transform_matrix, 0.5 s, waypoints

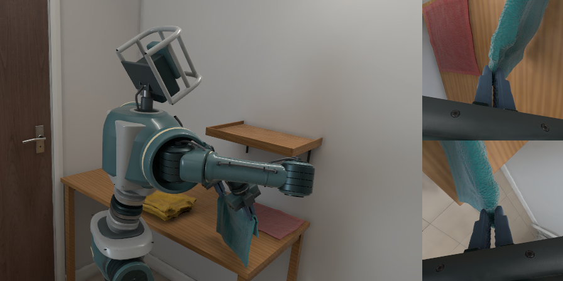R 390 -118 206, 48 3 -87, 87 4 49, 8. L 385 90 204, 50 4 -86, -86 -3 -50, 5. Base. Camera -287 -1055 754, 45 86 -24, 89 -44 8
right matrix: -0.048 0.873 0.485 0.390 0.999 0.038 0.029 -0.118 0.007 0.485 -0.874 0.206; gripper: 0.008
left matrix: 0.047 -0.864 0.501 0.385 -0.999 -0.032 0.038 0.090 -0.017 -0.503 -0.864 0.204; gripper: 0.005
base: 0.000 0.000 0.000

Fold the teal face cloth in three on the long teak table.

right matrix: -0.047 0.874 0.484 0.390 0.999 0.037 0.029 -0.118 0.007 0.485 -0.874 0.206; gripper: 0.004
left matrix: 0.049 -0.864 0.502 0.385 -0.999 -0.035 0.038 0.089 -0.016 -0.503 -0.864 0.204; gripper: 0.000
base: 0.004 -0.009 0.164
